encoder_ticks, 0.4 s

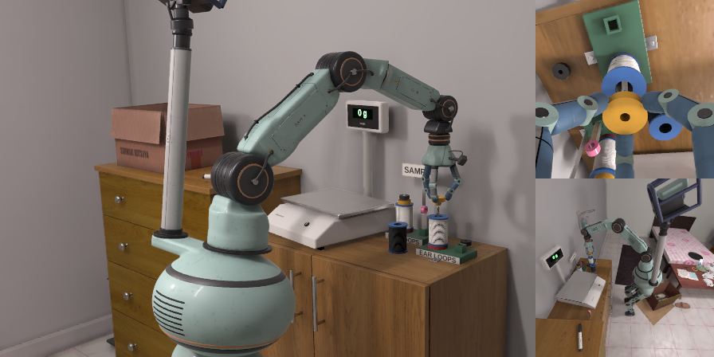R joints 13 38 70 2 65 -152, 577 -136 973, -1 0 -100, -74 67 1, 35, tips 0 -25 146, 22 13 146, -23 13 146. Torso joints 263. Base. Camera -1002 -1201 1405, 65 74 -19, 75 -67 -4
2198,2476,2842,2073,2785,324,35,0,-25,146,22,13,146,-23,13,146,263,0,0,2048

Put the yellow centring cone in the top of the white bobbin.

2197,2482,2848,2073,2773,324,21,0,-15,142,8,5,140,-10,7,141,263,0,0,2048
